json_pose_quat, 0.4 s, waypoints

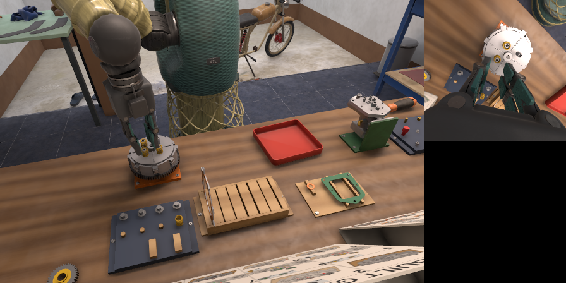R 759 -339 132, 1 0 -100, -26 97 0, 28. Base. Camera 1266 -308 529, -73 20 -65, 29 96 -4
{"arm": {"position": [0.759, -0.339, 0.132], "rotation": [0.005, -0.131, 0.991, 0.001], "gripper": 0.028}, "base": [0.000, 0.000, 0.000]}

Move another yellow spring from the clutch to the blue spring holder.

{"arm": {"position": [0.744, -0.343, 0.127], "rotation": [-0.001, -0.132, 0.991, 0.002]}, "base": [0.000, 0.000, -0.001]}
